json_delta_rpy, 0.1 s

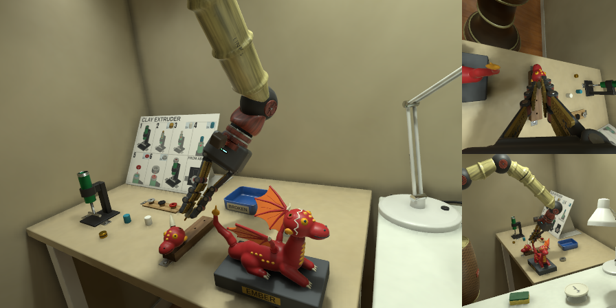R 514 297 106, -58 26 -77, -31 80 51, 9. Camera 276 -184 371, 58 77 -27, 77 -62 -11

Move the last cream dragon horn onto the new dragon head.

{"arm": {"position": {"x": -0.8, "y": 1.0, "z": -1.8}, "rotation": {"roll": 0.1, "pitch": 0.5, "yaw": 0.5}, "grip": 0.00}}
